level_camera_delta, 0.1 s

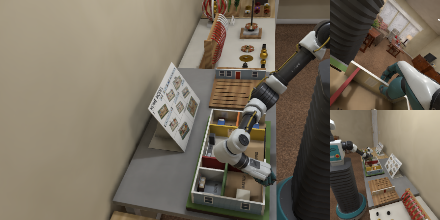R 274 977 715, 23 97 -5, 93 -23 -28, 13, tips 15 34 124, 24 62 125, 6 62 125, -10 40 65, -21 39 58. Base. Camera 1078, -7 62 78, 99 12 0

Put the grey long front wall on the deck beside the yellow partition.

R490479505500504501501t500500500i500499500m500500500r500500500l500500500 B500500500
